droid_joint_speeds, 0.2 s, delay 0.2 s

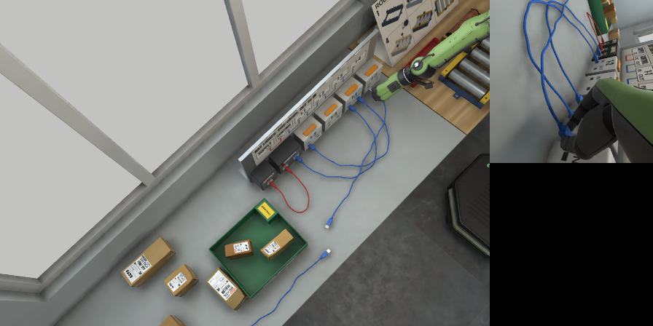R joints -39 68 71 -11 43, 278 -698 61, -5 -57 -82, 100 -1 -6, 2, tips 15 35 124, 16 60 125, 7 45 63, -10 43 56. Torso joints 809. Base. Camera 1058 -297 1621, -13 -34 -93, -72 68 -15

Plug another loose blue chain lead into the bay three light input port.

[0.18, -0.16, -0.20, 0.12, -0.17, 1.00, 0.000, 0.000, 0.000, 0.000, 0.000, 0.000, 0.000, 0.000, 0.000, 0.000, 0.000, 0.000, 0.000, 0.000, 0.000, 0.00]
